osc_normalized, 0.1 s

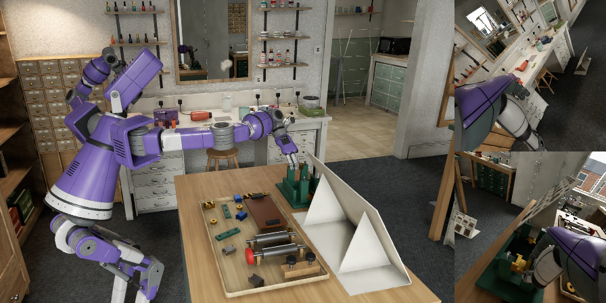R 571 -578 971, 21 -15 -97, -58 -81 0, 27, tips 15 31 124, 15 64 126, 4 82 118, -12 74 111. L 402 381 1205, 0 0 -100, -94 -34 0, 96, tips 15 12 123, 21 -106 124, 4 -106 125, -13 -107 122. Base. Camera -596 -1277 1580, 68 63 -37, 68 -74 -2

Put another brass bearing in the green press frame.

[0.000, 0.001, -0.017, 0.000, 0.000, 0.000, 0.76, 0.000, 0.000, 0.000, 0.000, 0.000, 0.000, 0.000, 0.000, 0.000, 0.000, 0.000, 0.000, 0.000, 0.000, 0.000, 0.000, 0.000, 0.000, -1.00, 0.000, 0.000, 0.000, 0.000, 0.000, 0.000, 0.000, 0.000, 0.000, 0.000, 0.000, 0.000, 0.000, 0.000, 0.000]
